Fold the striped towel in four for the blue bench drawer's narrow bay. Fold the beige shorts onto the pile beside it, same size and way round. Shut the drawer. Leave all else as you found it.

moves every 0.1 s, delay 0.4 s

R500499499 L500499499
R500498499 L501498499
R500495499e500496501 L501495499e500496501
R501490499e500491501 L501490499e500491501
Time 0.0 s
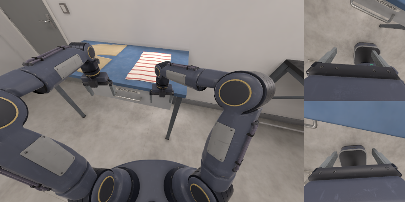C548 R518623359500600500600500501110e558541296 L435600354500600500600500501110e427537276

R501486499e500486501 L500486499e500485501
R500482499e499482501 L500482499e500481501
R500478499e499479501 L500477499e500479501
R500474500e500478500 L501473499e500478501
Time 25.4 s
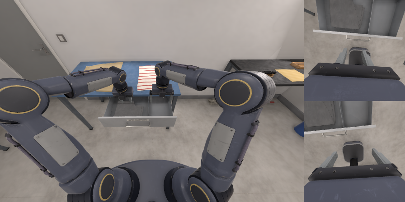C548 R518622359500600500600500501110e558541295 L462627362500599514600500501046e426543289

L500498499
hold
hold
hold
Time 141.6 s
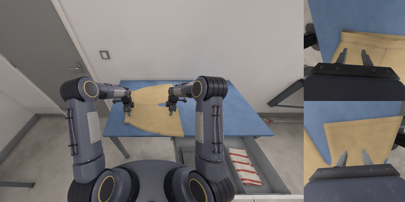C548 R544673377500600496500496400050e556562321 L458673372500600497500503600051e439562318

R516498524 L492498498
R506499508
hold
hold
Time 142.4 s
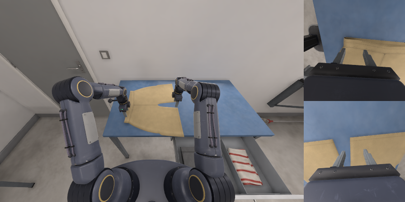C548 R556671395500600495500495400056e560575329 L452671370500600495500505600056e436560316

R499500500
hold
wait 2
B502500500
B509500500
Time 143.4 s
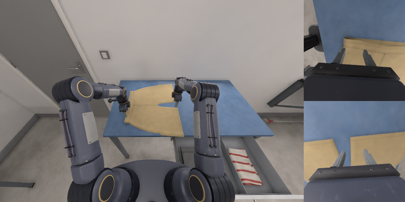C548 R556671396500600496500496400056e560576330 L452671371500600495500505600056e436560317

B554499499
B559499500
B561499500
B562499499
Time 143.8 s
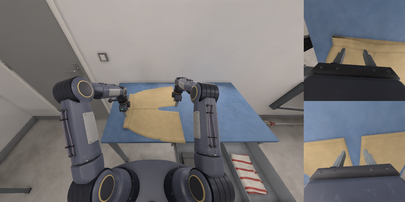C548 R556671396500600495500495400056e560576329 L452671371500600495500505600056e436561317

B564499499
B560499499
B556499499
B549499499
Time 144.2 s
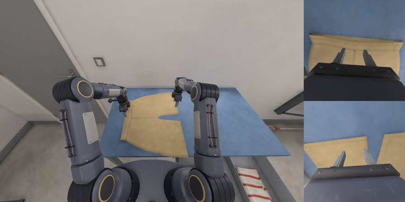C548 R556671396500600495500495400056e560575329 L452671370500600495500505600056e436560316

B542499500
B534500500
B523500500
B513500499
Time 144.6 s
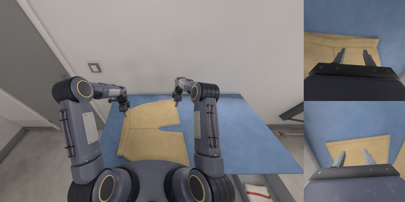C548 R556671395500600495500495400056e560575328 L452671370500600495500505600056e436560315

hold
hold
hold
hold
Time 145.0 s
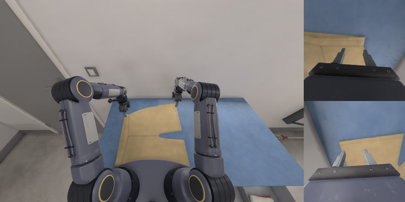C548 R556671395500600495500495400056e560575327 L452671369500600495500505600056e436560315

hold
hold
hold
R499506504 L498506501
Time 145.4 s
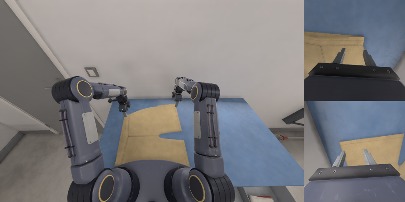C548 R556671395500600495500495400056e560575329 L452671370500600495500505600056e436560316

R498513510 L497513503
R497517512 L496517504
R497515511 L496516503
R498514509 L496514503
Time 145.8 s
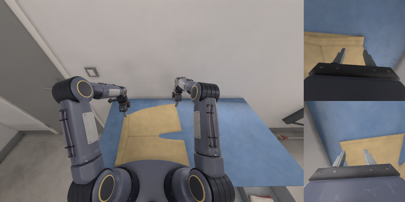C548 R556672396500600495500495400056e560577330 L452672371500600495500505600056e436561317

R498513508500500500500 L497513503
R498513507 L497513502
R498512506 L498512501
R499510503 L499510501
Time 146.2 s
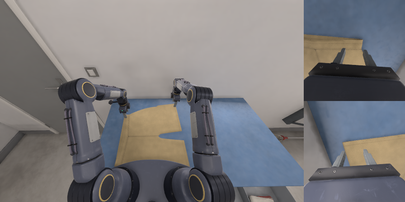C548 R555679401500600495500495400056e558585333 L450679372500600495500505600056e436566320

R500510501 L499509500500499500500
R500509500 L500509499
R500508500 L500508499
R500507499 L500508499
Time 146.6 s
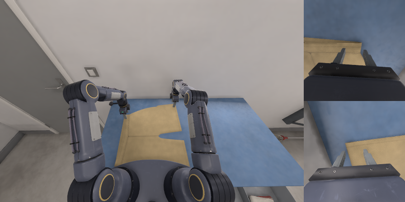C548 R554684404500600495500495400056e557592335 L449684373500600495500505600056e436569322

R501507499 L500507499
R500506499 L501506499
R500505499 L500505500
L500503499
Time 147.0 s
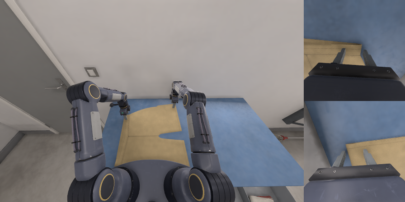C548 R554688404500600495500495400056e557595336 L449688373500600495499505600056e436572324

hold
hold
R500502497499500500495 L500503498499500500495
R500503496499500500489 L500503497499500500490
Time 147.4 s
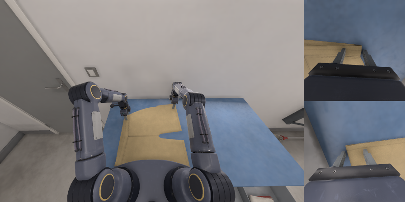C548 R554690405500600496500496400056e557597337 L449689374500600495499505600055e436573325

R500503495498500500500 L500503495
R500502493498500500484 L500503493499500500493
R500502492 L500503493498500500500
R500502492498500500492 L500503494498500500494
R500502492497500500500 L500503493
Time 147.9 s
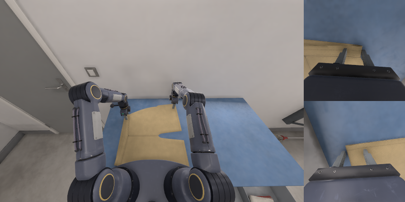C548 R554690405500600495500495400054e557596337 L449689374500600495499505600046e436573325

R500502493497500500495 L500503493498500500494
R500502493497500500500 L500503492
R500502493497500500494 L500503494498500500495
R500503492497500500500 L500503493497500500500
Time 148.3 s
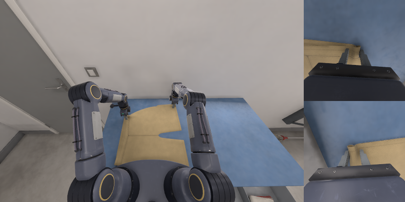C548 R554690403500600494500494400033e557595336 L449689372500600493499507600034e436572325

R500502493496500500494 L500503494497500500494
R500502492495500500500 L500503492496500500500
R500502493495500500494 L500503493496500500495
R500503492495500500500 L500503492495500500500
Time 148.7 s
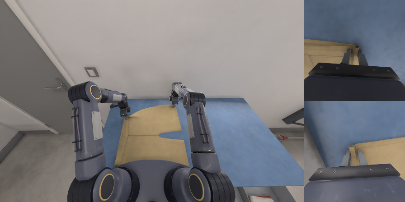C548 R554689402500600492500492400023e557596336 L449689371500600491499509600024e436573325

R500502492495500500493 L500503493495500500494
R500502492496500500493 L500503492496500500493
R500503493498500500495 L500503493
R501503494499500500495
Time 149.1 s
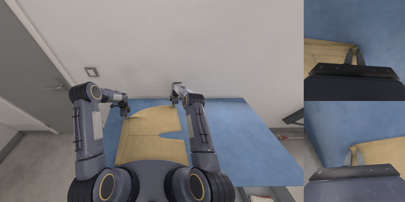C548 R554689400500599486500486401013e557598337 L449689370500599486499514599013e436574325

R501503496500500500495
hold
hold
hold
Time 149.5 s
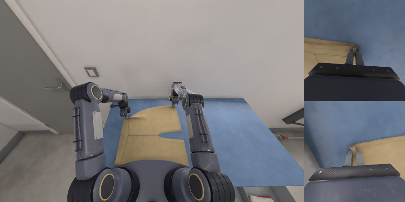C548 R554689399500599483500483401010e557599337 L449689368500599483499517599007e436574326

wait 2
R500494493 L500497494
R499485489 L500492492
R499479487 L501487492
R499476487 L501485492
R499476487 L501485492
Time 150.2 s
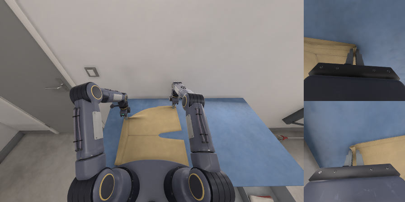C548 R554689399499599483500483401010e557597337 L449689368500599483499517599007e436573325

R499476486 L500485492e496490493
R500476484501500500500 L500486491501500500500e495489491
R500476484502500500500 L500486491503500500500
R500476483503500500500 L501486490503500500500
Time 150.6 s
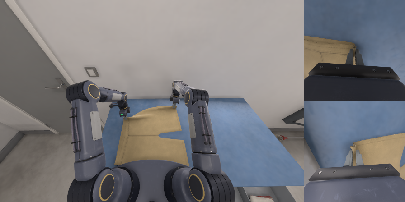C548 R553681394500599483501483401009e557585333 L449684365500599483499517599007e436568322

R501476482503500500500 L501486489503500500500
R500475480503500500500 L500486489503500500500
R500474479503500500500 L500486488504500500500
R500475479503500500500 L500486488504500500500
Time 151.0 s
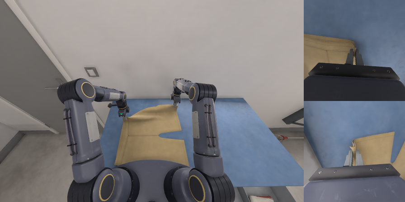C548 R553671388500599486501486401009e559572327 L450679361500599485499515599006e435562317

R501475478503500500500 L500486487503500500500
R501476478503500500500 L500486487503500500500
R501476477503500500500 L500486486503500500500
R501475476504500500500 L500486486504500500500
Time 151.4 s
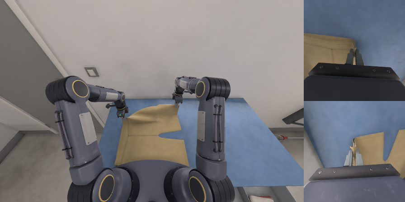C548 R553661380500600490501490400009e560559317 L450673357500600490499510600006e434556311

R500475476505500500500 L500486486505500500500
R500474475505500500500 L500485486506500500500
R500473474505500500500 L500485485505500500500
R501475475504500500500 L500486485505500500500
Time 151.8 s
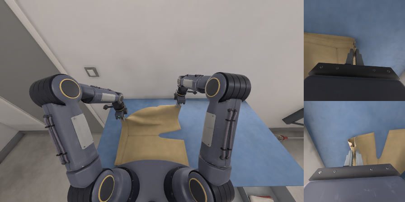C548 R554651371500600495501495400009e563548306 L450667352500600495499505600006e433549304

R500477475505500500500 L500487485505500500500
R500480475505500500500 L500488485505500500500
R500483476505500500500 L500490486505500500500
R501486478505500500500 L500492487505500501500
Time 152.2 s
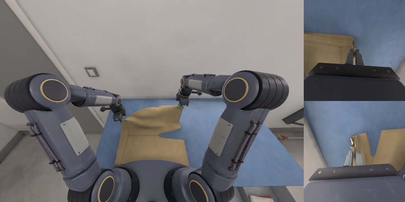C548 R554640361500600503501503400009e566539291 L450661347500600503499497600006e432543295

R501489479504500500500 L500493488505500501500
R501490479504500500500 L500494488505500500500
R500490480505500500500 L500494488505500500500
R500491481505500500500 L500495489505500500500
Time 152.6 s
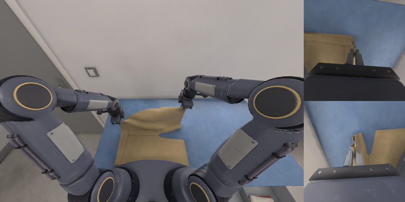C548 R554632351499599511501511401009e571535277 L450657341500599510499490599006e432539286

R500493482504500500500 L500496490505500500500
R500495482504500500500 L500497490505500500500
R500496484504500500500 L500498491505500500500
R500498490503500500500 L500498493
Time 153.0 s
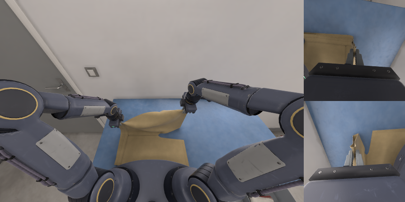C548 R554628343499598518501518402008e576534266 L450655337500598517499483598006e431537279

R500499496
hold
hold
hold
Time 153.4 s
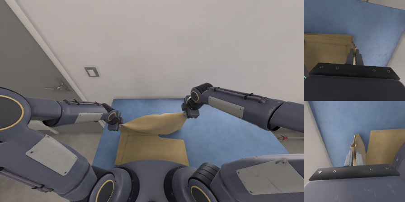C548 R554627337499597524501524403008e581534258 L450654333500597524499476597006e430535274

hold
hold
hold
hold
